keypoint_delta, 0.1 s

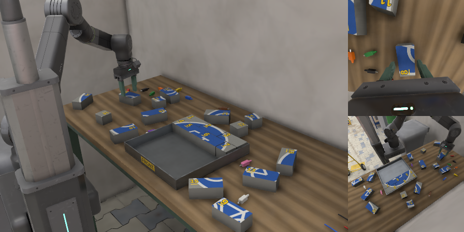R -252 649 1641, 0 100 0, -66 0 -75, 60. Camera 1555, -3 43 90, 100 7 0

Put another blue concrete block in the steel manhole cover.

R500514499473500471525500531
